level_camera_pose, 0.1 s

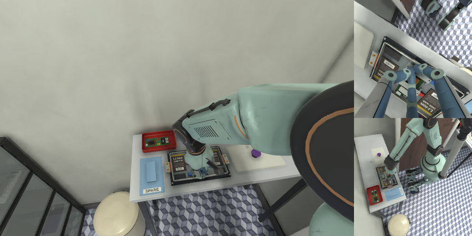R 100 560 313, 26 97 4, -95 26 -15, 2, tips 0 -4 146, 11 2 147, -10 2 147. Base. Camera 1389, 0 68 73, 100 0 0
R525640328526597504405526485002t500500500i500500500m500500500 B500500500

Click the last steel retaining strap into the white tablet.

R525640328526596504405526485000t500505498i489498495m511497495
